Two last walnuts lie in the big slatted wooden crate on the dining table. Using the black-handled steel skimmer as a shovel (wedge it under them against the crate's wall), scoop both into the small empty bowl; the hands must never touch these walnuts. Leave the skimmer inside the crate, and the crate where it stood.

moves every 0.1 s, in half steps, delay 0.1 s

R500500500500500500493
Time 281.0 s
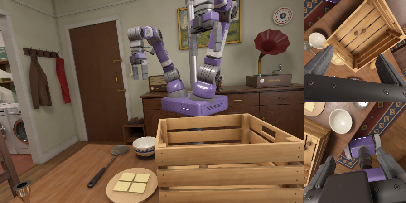C510 R486507465500600500446500584094e512439535 L556487408500600500554500416094e601432467

R494508499499498502500
R486520496497492503486
R473542492494484504500
R458564487490478507494
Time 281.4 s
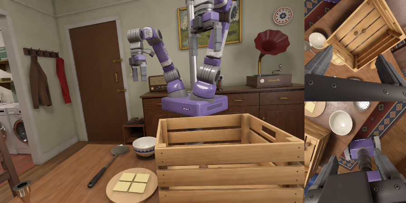C510 R484511465499600498442501582080e511439535 L556487408500600500554500416094e601432467

R441584484487470509500
R432598480484464510493
R429606478482460510500
R426608479482460511493
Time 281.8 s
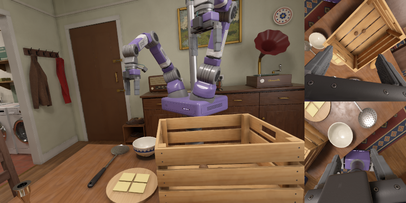C510 R471530461494599488424504565067e504443533 L556487408500600500554500416094e601432467

R426608479481460513500
R427608477483460514500
R432608475483462512500
R437608473484466510500
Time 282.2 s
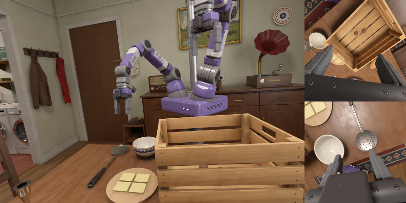C510 R457551457491596474409503542060e491455529 L556487408500600500554500416094e601432467

R450600475488474508500
R463588474491482505500
R480568477494490504500
R490544482
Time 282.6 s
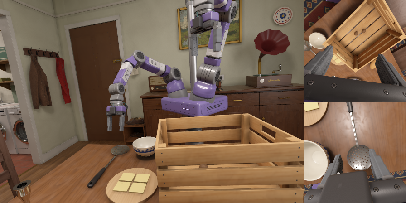C510 R446575451493593464402501522060e478474526 L556487408500600500554500416094e601432467

R496522489
hold
R500502500
hold
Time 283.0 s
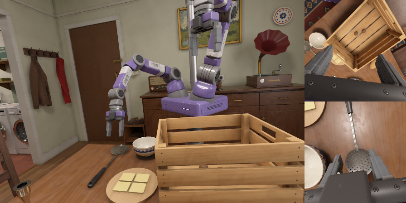C510 R445579449492593463402500521060e477479524 L556487408500600500554500416094e601432467

R500500500500500500484
R500508496
R500520491500500500480
R498540486
R493560477500500500475
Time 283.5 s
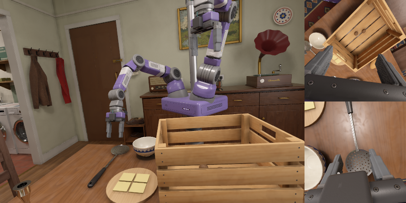C510 R445581448492593463402500521059e477481522 L556487408500600500554500416094e601432467

R493574472
R494576471500500500496
R494566475
R496552480
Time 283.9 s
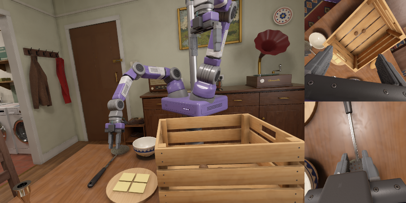C510 R444596442493593464402501521030e476496516 L556487407500600500554500416094e601432467

R498534486499502502500
R497520492
R498508495
hold
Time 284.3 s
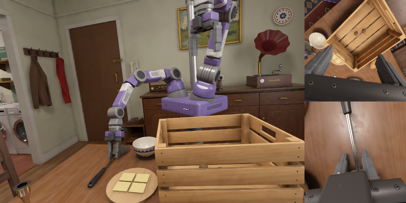C510 R443604439492593464402500522030e478506513 L556487407500600500554500416094e601432467

hold
R499500502500500500470
hold
hold
hold
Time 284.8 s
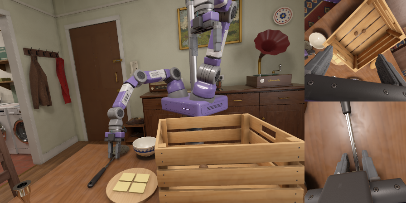C510 R443605439492593464402500522030e478506513 L556487408500600500554500416094e601432467

hold
hold
hold
hold
R500494500 L489504504499508502493
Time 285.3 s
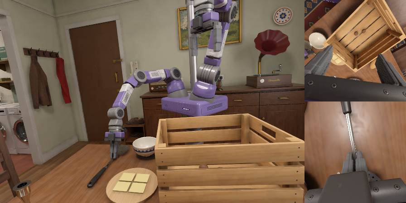C510 R443605439492593464402500522008e478506513 L556487408500600500554500416094e601432467

R501486498 L477510512498516504486
R499470497 L458518520499528506500
R500456500 L440524525498542508480
R500436500 L423532533498554510500
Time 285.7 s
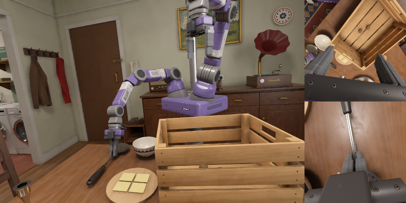C510 R443600439492593464402500522008e478504513 L549490411497600500540501408083e601432467

R502422501 L413538537497560512491
R505408504500496500500 L409538540496562514500
R507402508500492500500 L411538541496564514493
R516398514500484500500 L410538542496564514500
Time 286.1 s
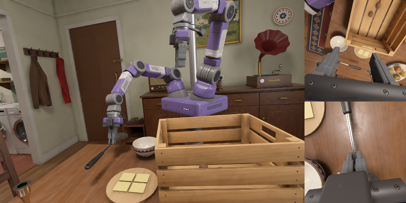C510 R443582440492593463402500520008e478490516 L530498419488599501495500400060e597433464

R524400520500478500500 L408538542496562514494
R530400527501472498500 L409536540496562514500
R534400531501466498500 L411538541498562514496
R537404535498464499500 L413538541498562514500
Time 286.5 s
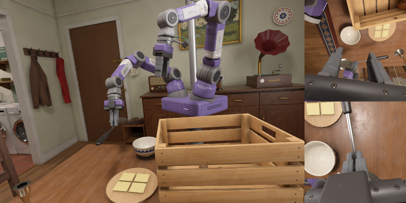C510 R449560445499593463400500502008e479474525 L510507428480598506449495414049e589434459

R538412537498464499500 L413538541496558514500
R543428542501460498500 L416538543497546512500
R548444544501454498500 L423540544498534508500
R548466544500454500500 L436536539498520504500
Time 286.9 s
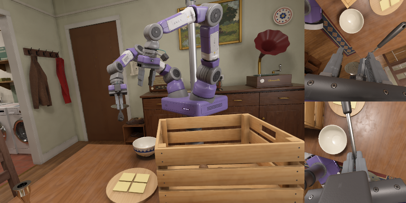C510 R457544452508593464403500477008e479462538 L494514436475596513422488438050e577438453

R543482542500460500500 L447532533499508502500
R532492532501470498500 L464522525
R519496520501480498500 L478514514
R511498509 L490508507
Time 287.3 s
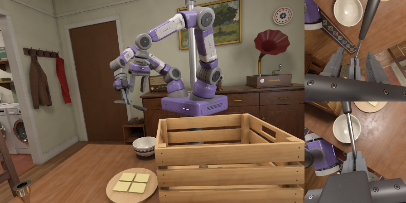C510 R466538461519593468415500448008e479459545 L481521444475596515417487446050e566442450

hold
hold
hold
hold
L497508501
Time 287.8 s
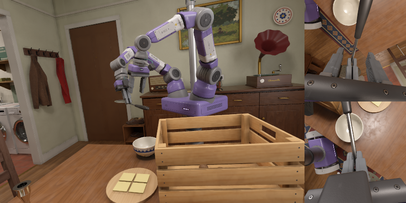C510 R467538462520593469416500446008e479458546 L481522445475596514417486446050e565442450

L495520502
L490536507
L487548509500502500491
R500500500 L484554510
